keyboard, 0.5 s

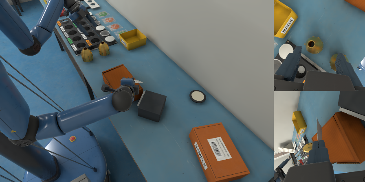R -24 619 554, 13 53 84, 2 84 -54, 0. L -273 578 950, 51 86 -9, -53 23 -82, 70. Base. Camera 1578, 0 77 64, 100 0 0

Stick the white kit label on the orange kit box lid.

R> a63 f19 w54 i1 q2 j3
